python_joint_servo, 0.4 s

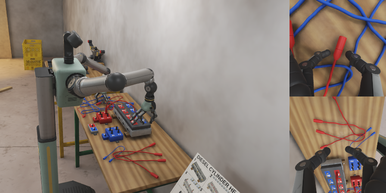R joints 144 62 -139 109 -84 21 -47, 459 -417 293, 0 -1 -100, -100 10 0, 33, tips 0 -26 145, 23 102 129, 0 25 146, -23 102 129. L joints 88 66 -119 73 -72 22 52, 413 519 27, -24 -21 -95, -72 70 3, 34, tips 0 27 145, 23 -103 129, 0 -24 146, -23 -101 131. Torso joints 829. Base. Camera -189 -1624 1026, 42 82 -38, 90 -42 9
right.servo_j([2.514, 1.083, -2.428, 1.904, -1.467, 0.373, -0.815])
right.gripper.move(0.033)
right.move_thumb(0.000, -0.026, 0.145)
right.move_index(0.023, 0.102, 0.129)
right.move_middle(0.000, 0.025, 0.146)
right.move_ring(-0.023, 0.102, 0.129)
left.servo_j([1.531, 1.152, -2.085, 1.270, -1.254, 0.383, 0.906])
left.gripper.move(0.034)
left.move_thumb(0.000, 0.027, 0.145)
left.move_index(0.023, -0.103, 0.129)
left.move_middle(0.000, -0.024, 0.146)
left.move_ring(-0.023, -0.101, 0.131)
torso.move(0.829)
base.move(0.000, 0.000, 0.000)

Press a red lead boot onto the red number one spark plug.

right.servo_j([2.515, 1.084, -2.428, 1.906, -1.468, 0.372, -0.815])
right.move_thumb(0.000, -0.027, 0.144)
right.move_index(0.023, 0.102, 0.130)
left.servo_j([1.513, 1.144, -2.086, 1.256, -1.237, 0.387, 0.901])
left.move_middle(0.000, -0.025, 0.146)
left.move_ring(-0.023, -0.105, 0.127)
